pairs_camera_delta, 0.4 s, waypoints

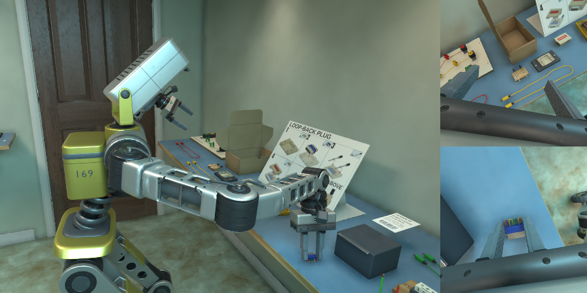R 251 294 856, 0 99 11, -98 2 -19, 31. L -149 -122 1440, 78 55 30, -15 63 -76, 110. Camera 536, 3 -96 -28

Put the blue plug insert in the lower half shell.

R: position x=-15 y=-41 z=+15 rotation rx=+0.2 ry=-6.1 rz=-1.8 grip=-7 | L: position x=+0 y=+0 z=+0
